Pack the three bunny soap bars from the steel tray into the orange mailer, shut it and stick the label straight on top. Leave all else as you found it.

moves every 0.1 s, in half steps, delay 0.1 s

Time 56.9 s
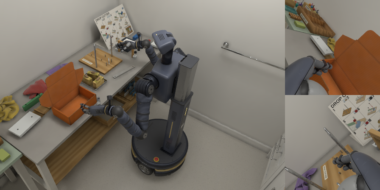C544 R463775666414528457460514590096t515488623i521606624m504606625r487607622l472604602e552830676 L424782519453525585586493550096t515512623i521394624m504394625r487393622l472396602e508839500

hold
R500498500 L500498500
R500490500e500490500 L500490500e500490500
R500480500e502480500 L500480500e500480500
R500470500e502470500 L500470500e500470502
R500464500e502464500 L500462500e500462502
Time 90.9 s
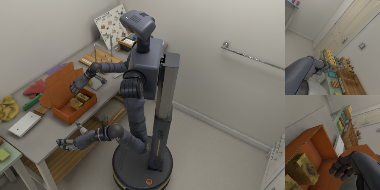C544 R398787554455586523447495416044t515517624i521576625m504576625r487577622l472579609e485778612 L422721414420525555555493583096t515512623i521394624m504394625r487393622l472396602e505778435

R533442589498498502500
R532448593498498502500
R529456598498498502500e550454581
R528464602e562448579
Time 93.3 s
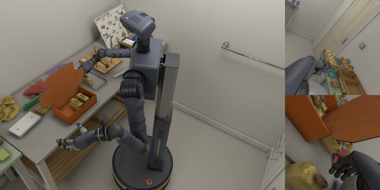C544 R398803613456587522439489422044t515517624i521576625m504576625r487577622l472579609e509765638 L422721414420525555555493583096t515512623i521394624m504394625r487393622l472396602e505778434

R512542491
R510538492
R505524495
hold
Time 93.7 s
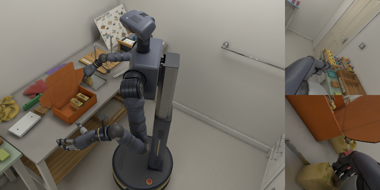C544 R400812611456587523438489422044t515517624i521576625m504576625r487577622l472579609e512768635 L422721414420525555555493583096t515512623i521394624m504394625r487393622l472396602e505778434

hold
hold
Rt500506500i500491500m500492500r500491500l500492500
Ri500489500m500489500r500489500l500489500
Rt500506500i500495500m500495500r500494500
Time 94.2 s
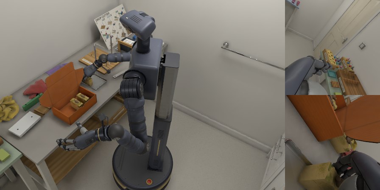C544 R400812611456587523438489422037t515520624i521572626m504572625r487573622l472575609e512768634 L422721414420525555555493583096t515512623i521394624m504394625r487393622l472396602e505778434

Rt500501500i500496500m500495500r500500499
Rt500508498i500497499m500499499r500498499l500496500
Rt501516496i499492498m500496498
Rt501522494i499490497m500495498
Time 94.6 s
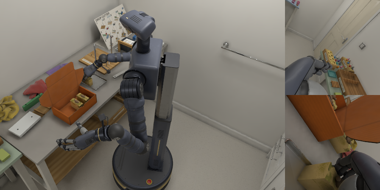C544 R400812611456587523438489422031t515522624i521567625m504568626r487570621l472567609e512768634 L422721414420525555555493583096t515512623i521394624m504394625r487393622l472396602e505778434

hold
R498484502t501521495i500488497m500493498r501497499l500499500
R493456506500498498500
R501432506493496495500
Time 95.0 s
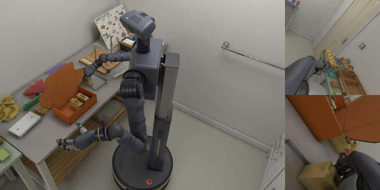C544 R400810612456587523438489422029t516524624i521567625m504568625r487569621l472565609e512768635 L422721414420525555555493583096t515512623i521394624m504394625r487393622l472396602e505778434

R522420499485492487500
R547424492479490480500e509458541
R565432486475488479500
R578444481475486477500
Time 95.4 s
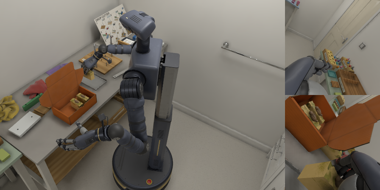C544 R407794610464593510442486420029t516524624i521567625m504568625r488569621l472565609e512761643 L422721414420525555555493583096t515512623i521394624m504394625r487393622l472396602e505778434

R583450476475486477500
R576454463477488480500
R564458443483488485500
R540466422490492492500
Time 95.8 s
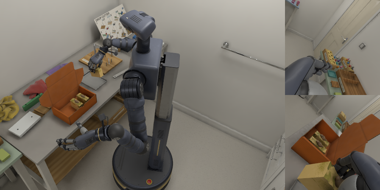C544 R424784603478597491447480418029t516523624i521567625m504568625r488569621l472565609e519752649 L422721414420525555555493583096t515512623i521394624m504394625r487393622l472396602e505778434

R511476408500496502500e474526483
R485488401508498510500t499521494r500498500e450548468
R466496401514500516500e435562453
R455502405516502519500
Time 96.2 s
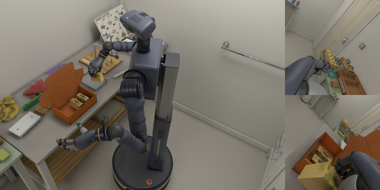C544 R424780583476597492450481415029t516523624i521567625m504568625r488569621l472565609e515756646 L422721414420525555555493583096t515512623i521394624m504394625r487393622l472396602e505778434

R449504407517502521500
R446506409517504521500
R444506412517504521500
R442508412519504521500
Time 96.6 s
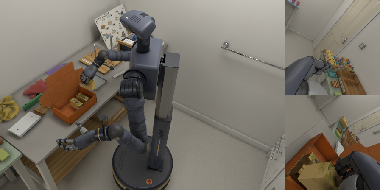C544 R412781564462592506451485414029t516524624i521567625m504568625r487569622l472565609e498770632 L422721414420525555555493583096t515512623i521394624m504394625r487393622l472396602e505778434

R442510412518504519500e440538402
R443512414516504515500
R441514415513504512500
R438516419509506506500
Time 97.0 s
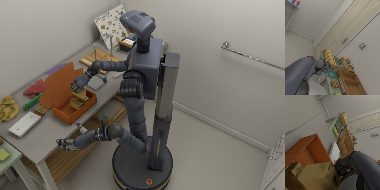C544 R398783546452586518450490414029t516524624i521567625m504568625r487569622l472565609e484777612 L422721414420525555555493583096t515512623i521394624m504394625r487393622l472396602e505778435

R437522426503506497500e429486435
R446532440500506490500e439480456
R464542465498504490500
R483538485499502494500
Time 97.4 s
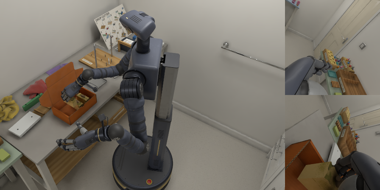C544 R386789531455586523446494416029t516524624i521567625m504568625r487569622l472565609e469776597 L422721414420525555555493583096t515512623i521394624m504394625r487393622l472396602e505778434

R496520499
hold
hold
hold
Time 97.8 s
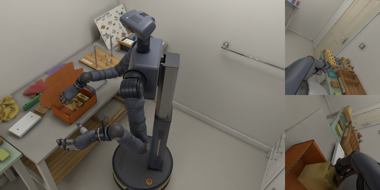C544 R385793530456587523445495417029t516524624i521567625m504568625r487569622l472565609e469776595 L422721414420525555555493583096t515512623i521394624m504394625r487393622l472396602e505778435

R500500500
R500504500
R502522500
R502542500500500498500
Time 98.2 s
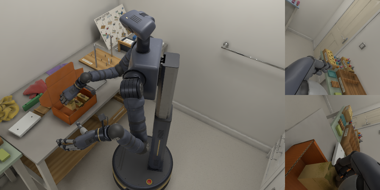C544 R384794530456587523445494417029t516524624i521567625m504568625r487569622l472565609e469776595 L422721414420525555555493583096t515512623i521394624m504394625r487393622l472396602e505778435

R500556502
R500556500
R502552500
R502544500
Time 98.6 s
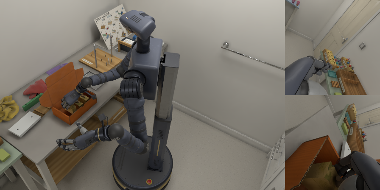C544 R384806530457588523445495417029t516524624i521567625m504568625r487569622l472565609e472778595 L422721414420525555555493583096t515512623i521394624m504394625r487393622l472396602e505778435

R502534502
R500524500
R500512500
hold
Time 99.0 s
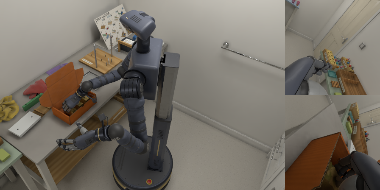C544 R384812530457587523445495417029t515523624i521567625m504568625r487569622l472565609e474779594 L422721414420525555555493583096t515512623i521394624m504394625r487393622l472396602e505778435

hold
hold
Rt499511498i500494499m501497499r500499500 L479510517500504500500t500492501i500508501m500508500r500509500l500506503
Rt501500500i500500501m500499500r500499500 L458522534500510498500t500489501i500512501m500512500r500512500l500509505
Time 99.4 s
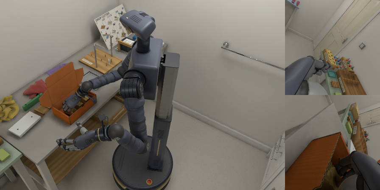C544 R385812530457587523445495417029t515523624i521567625m504568625r487569622l472565609e474779594 L421721414420525555555493583096t515512623i521395624m504394625r487393622l472396602e505778435

Rt500498500i500501500m500502500r500502500l500502500 L442528545500514498500t500488501i500513501m500512500r500512500
R500496500t500498500i500503500m500503500r500503500l500503500 L437532550500516498500t500488500i500511500m500512500r500512500l501506503
R500470500t500497500i500504499m500504500r500505500l500505500 L434534553499516496500t500488500i500511500m500512500r500512500l501509503
R498440500498500500500t500494500i500508500m500507500r500506500l500511500 L434534553499518496500t500488500i500511500m500512500r500512500l501510502
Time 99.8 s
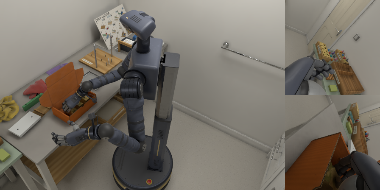C544 R385812530458588523445495417034t515521624i521569626m504570625r487571622l472567609e474779594 L409728425427526563564493577071t515496624i521411626m504410625r488410622l472406607e502780437

R498416502496504501500t500495500l500512500 L434534553500520498500t500488500i500511500m500512500r500511500l500511501
R501404506492506500500t500498500i500504500r500503500 L434534553500520498500i500503500m500502500r500505500
R503398512487510497500t500501500l500503500e463474526 L432534554499520496500t500499500i500502500m500502500r500502500l500502500
R502396520483514497500e449460548 L432534554499522496500t500499500i500503500m500502500r500502500l500503500
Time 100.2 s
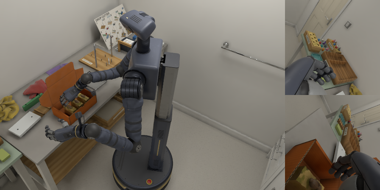C544 R385793530458589520442491419045t515516624i521576626m504576625r487577622l472579609e471777595 L395736437438528573574491566048t515484624i521421626m504420625r488421622l473418609e495781438

R503396526479516496500e461466539 L432534554499524496500t501487498i500510499m500507499l500503500
R504398530476518495500e479480519 L434534555499524494500t500498500i500502500m500503500
R507398533475520497500 L436534555499520494500
R508400535475524499500 L438538554497514497500
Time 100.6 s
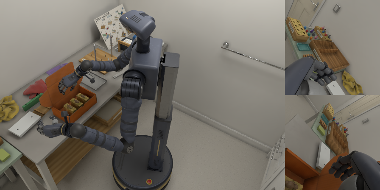C544 R386771536462592510432480429044t515517624i521576626m504577625r487577622l472579610e463770602 L381743450453530583585489552037t516478624i521427625m504425625r488423622l473421609e486780437

R506406538478526501500e478482511 L441538558497510497500m500499500
R504410538482528502500e469472519 L442538562495508497500
R500418539487532505500e471474508 L444540563495504497500
R499428535491534508500e474478495 L446542563493500497500
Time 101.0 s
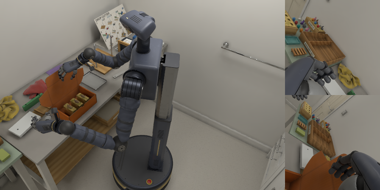C544 R387750544461592503420469448044t515517625i521576626m504577625r487577622l472579610e459766605 L369752463460534585588488545043t515482625i521424626m504424625r488423622l473421609e476780440

R500438529496534511500e469470507 L448542562493500497500
R498444529499534513500e468466511 L448540562495502497500
R493450532497532515500e476476503 L446540563495506497500
R487456535495530515500 L446540563495508495500
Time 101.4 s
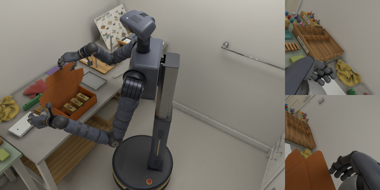C544 R387737551455589510413460471044t515517625i521576626m504577625r487577622l472579610e453760606 L357761477463538585589488544043t515482625i521424626m504424625r488423622l473421609e469781448

R482464541492528518500 L448542562496508493500
R479468543488524521500e512510499 L448542562497510495500
R473478547485520524500e526522505 L446542563496514493500
R469488547483518524500 L446540565496514493500
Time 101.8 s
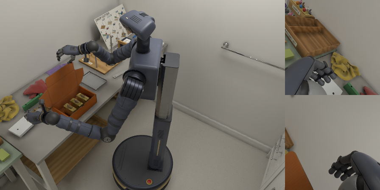C544 R383729560445583514416446491044t515517625i521576626m504577625r487577622l472579610e452760606 L346771491471542586591485538043t515482625i521424626m504424625r488423622l473421609e459779454

R467500546483518526500 L452536561496514493500
R472512541483516526500 L459532558496514493500e450472507
R484528528486510519500 L476520550499510494500e466478503
R493538514492506512500 L492510541499506496500e482490510
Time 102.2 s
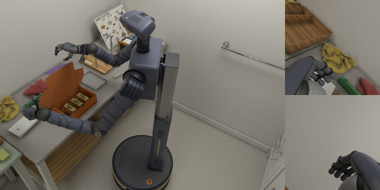C544 R376730569432573511428431509044t515517625i521576626m504577625r487577622l472579610e460766609 L337778505484545588594481528043t515482625i521424626m504424625r488423622l473421609e447773459

R498526502497504507500 L499502525
R500510500 L500500508
hold
hold
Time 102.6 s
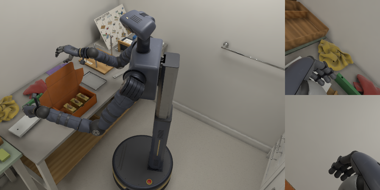C544 R375734570430570511431429512044t515517625i521576626m504577625r487577622l472579610e466770610 L337779509486545588594480526043t515482625i521424626m504424625r488423622l473421609e444772460

R500514500
R504528499
R519534492501500504500
R531528483500500510500
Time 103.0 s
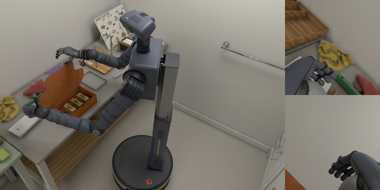C544 R376738570429570511431428512044t515518624i521576626m504577625r487577622l472579610e468771610 L337779509485546588594480526043t515482625i521424626m504424625r488423622l473421609e445772460

R542528475502500518500t500497500
R545532472503500526500t500492501e569532499
R544540474504500530500t500487501
R540548477505500532500t500482502
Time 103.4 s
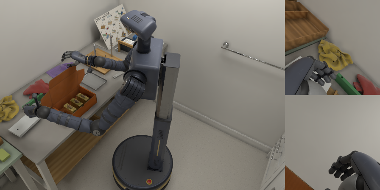C544 R386740565419557512444418510031t515531623i521576626m504577625r487577622l472579610e479777609 L337778509485545588594480526043t515482625i521424626m504424625r488423622l473421609e445772460

R537556480505502534500t500477502
R529560484508502535500t500474502
R520560490507500533500t499479500e557506510
R513562495504498528500t499486499
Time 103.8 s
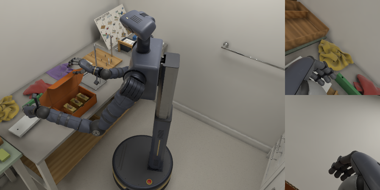C544 R393748560408536515465407507047t516515625i521576626m504577625r487577622l472579610e496782607 L337779509485545588594480526043t515482625i521424626m504424625r488423622l473421609e445772460

R502560502502498518500t498491499
R491558508t498494499
R482554512t497496500
R479550515t497497500
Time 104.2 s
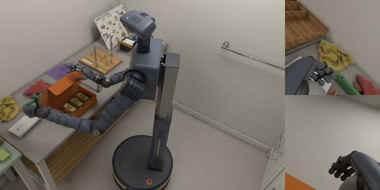C544 R393760560404525515475403505050t517511624i521576626m504577625r487577622l472579610e501782610 L337779509485545588594480526043t515482625i521424626m504424625r488423622l473421609e445772460

R476544520t497497501
R476534520t498497501
R498500502501500494500t498498501
R525464484499500486500t498498500
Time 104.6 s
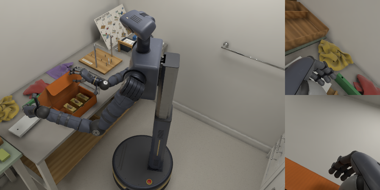C544 R389767564405526515474403505048t515513625i521576626m504577625r487577622l472579610e500781611 L337779509485546588594480526043t515482625i521424626m504424625r488423622l473421609e445772460

R532436489497502478500t498499500e519508486
R524424507496502472500t499500500e502504491
R509424525495500466500t499501500e476496503
R498432537493500469500t500502500
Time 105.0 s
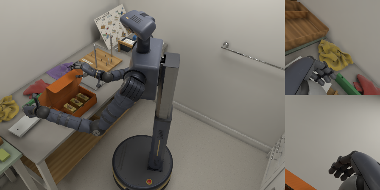C544 R395754563411543514458410508048t514513625i521576626m504577625r487577622l472579610e503783609 L337779509485545588594480526043t515482625i521424626m504424625r488423622l473421609e445772460

R501458533490504484500t501504500
R509484525484510499500
R515494521477516509500
R517494521474518512500
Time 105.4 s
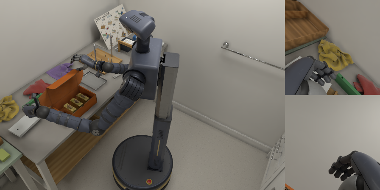C544 R396747570416552513450415519045t514516625i521576626m504577625r487577622l472579610e499782609 L337779509485546588594480526043t515482625i521424626m504424625r488423622l473421609e445772460

R515496521472518512500
R512498520472518512500
R512498518472518512500
R512500518472518512500e517508464
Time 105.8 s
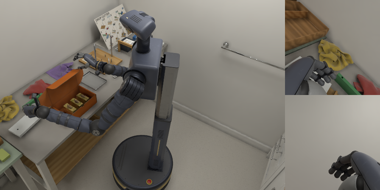C544 R400746574413547514463418543045t514517625i521576626m504577625r487577622l472579610e505785601 L337779509485546588594480526043t515482625i521424626m504424625r488423622l473421609e445772460

R515508521470516513500e520506477
R516518529470512511500e523500501
R519532539467506509500e537496521
R522542546467502509500e554490531
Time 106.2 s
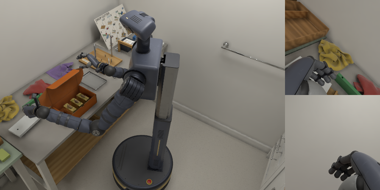C544 R403748579410542513475427564045t514517625i521576626m504577625r487577622l472579610e510786597 L337779509485545588594480526043t515482625i521424626m504424625r488423622l473421609e445772460

R526554554467498507500
R527560558466494505500
R524560556466494503500
R519556551465496501500
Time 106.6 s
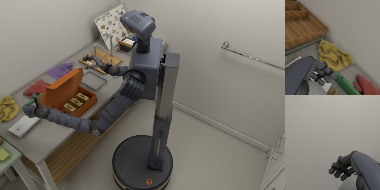C544 R408760590408539501477444579045t514517625i521576626m504577625r487577622l472579610e523783605 L337779509485545588594480526043t515482625i521424626m504424625r488423622l473421609e445772460

R512550547465500499500e537480529
R507542541464502495500
R502534536466506493500
R498528531467508491500
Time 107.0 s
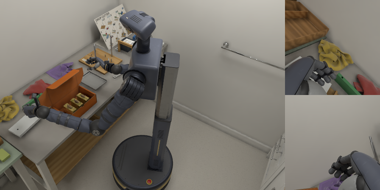C544 R411770600408539490476467591045t514517625i521576626m504577625r487577622l472579610e533778612 L337779509485546588594480526043t515482625i521424626m504424625r488423622l473421609e445772460

R496524528467508489500
R491520524467510489500e484504503
R489518523469510488500
R488516519469510488500
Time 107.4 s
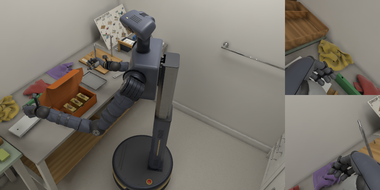C544 R410775605410542486481492598045t514517625i521576626m504577625r487577622l472579610e532778612 L337779509485546588594480526043t515482625i521424626m504424625r488423622l473421609e445772460

R485514516469510488500
R482512510471510490500
R475508497478506492500
R471504488487504495500e455512489
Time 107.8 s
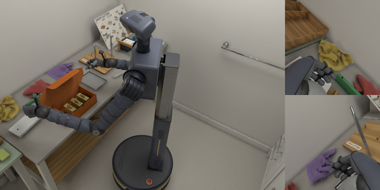C544 R406778608412545482488516598045t514517625i521576626m504577625r487577622l472579610e526781610 L337779509485546588594480526043t515482625i521424626m504424625r488423622l473421609e445772460

R479502490493502497500
R493500495
hold
hold
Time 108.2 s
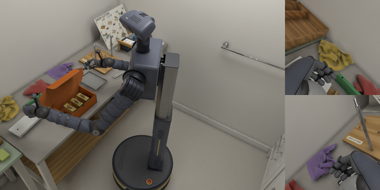C544 R403779606413545481490521597045t514517625i521576626m504577625r487577622l472579610e520782609 L337779509485546588594480526043t515482625i521424626m504424625r488423622l473421609e445772460

hold
hold
R478502494499500494500 L496502521497500497500e492492500
R466504485498500490500 L498502537494500493500e485488497
R486502474498500490500 L515502521492500493500e500498490
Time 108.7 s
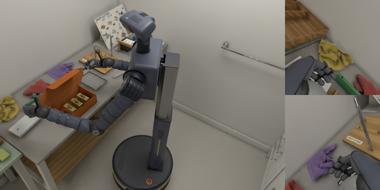C544 R401779606414547481490521597045t514517625i521576626m504577625r487577622l472579610e517783609 L337779511486546587594479526042t515481624i521424626m504424625r488423622l473421609e444772460

R517500466500500492500t501497500 L539502500493500495500t500505501
R531498453503500493500t501492500 L554500493493500497500t499510501
R527498445503502493500t501489500 L559500498492498500500t498515502
R516498439503506493500t502486501 L559502510492496500500t499521502
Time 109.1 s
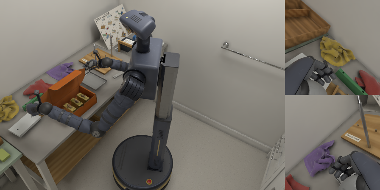C544 R403779601417552481492522597035t514527623i521576626m504577625r487577622l472579610e515784605 L342779511486552585593478528029t516468622i521424626m504424625r488423622l473421609e447773456

R508502443502510491500t502487501e475514448 L557506518491494498500t499524502
R505502446502512491500t501491500e461510461 L552504524491490498500t499518501
R499498449502510491500t501495500e454504475 L549498526494490499500
R493494459503498495500e464500495 L536494527496504501500
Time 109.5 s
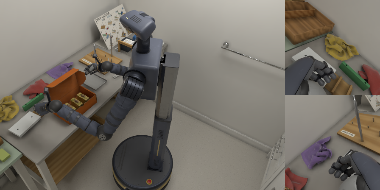C544 R406779589419557487498521598047t515514624i521576626m504577625r487577622l472579610e510786597 L354779512482557580592479535049t514488624i521424626m504424625r488423622l473421609e455778456

R487490470504482499500t501498500 L521492522498520502500t501503500
R486490481502470500500t501499500 L510488518498532502500t502500500
R485488489502464502500e509492533 L506488517500536502500t502498500
R487490495500462502500t501499501e512488545 L501490516502536502500t502497500
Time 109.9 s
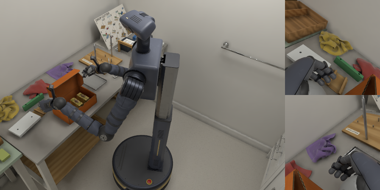C544 R403777582422559480489519598047t515514624i521576626m504577625r487577622l472579610e506786599 L359777517491558581595481524052t514491625i521424626m504424625r488423622l473421609e456778455

R487496497500462502500t501499501 L497494515502538502500t502497500
R485498499500462502500t501499501 L495496513500538502500t502498500
R486498501500462502500t500499500 L495496513500536500500t502498500
R487500499500462502500 L497496513500536500500t502498500
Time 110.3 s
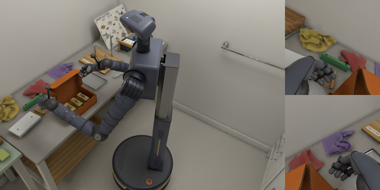C544 R401776580430558459461517591046t515516625i521576626m504577625r487577622l472579610e508782610 L360776520513558581598483496047t514486624i521424626m504424625r488423622l473421609e448772451

R489500496500464502500t500499500 L499498513502538502500t502498500
R491500496502464502500t501499500 L501500512503538503500t502498500
R491500494503464503500e492460567 L500498510501536504500
R491502494503462503500t501500500e490458566 L502498510501536504500
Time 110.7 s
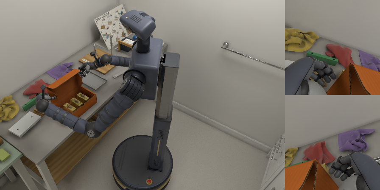C544 R399776579443558442437516576045t515516624i521576626m504577625r487577622l472579610e508776623 L360776523535557574594484469044t515483624i521424626m504424625r488423622l473421609e439766453

R492502493503462503500e488458558 L503500512503536505500t502500500
R497504488506466507500e493464544 L509502512504534509500
R503508485511470512500 L519504510507532515500
R510514481516470517500t501502500 L529506500509530521500
